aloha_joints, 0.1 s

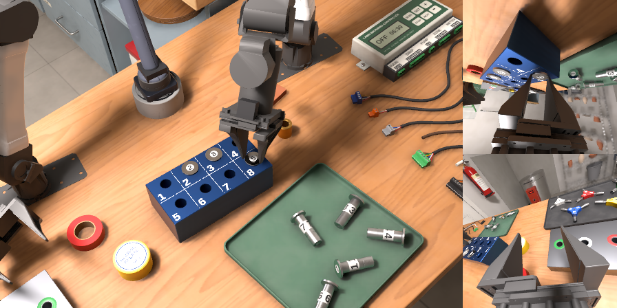R joints -62 -26 168 20 12 120, 283 -348 127, 89 40 -20, 37 -91 -18, 75. L joints 47 -10 128 26 87 -4, 278 56 78, 36 -46 -81, 79 61 0, 29. Camera 836 -254 907, -55 27 -79, 51 86 -7
[0.824, -0.168, 2.235, 0.452, 1.521, -0.069, 0.39, -1.081, -0.461, 2.924, 0.350, 0.212, 2.094, 1.00]

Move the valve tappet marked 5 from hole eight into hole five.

[0.824, -0.168, 2.230, 0.462, 1.521, -0.069, 0.25, -1.081, -0.461, 2.924, 0.350, 0.212, 2.094, 1.00]
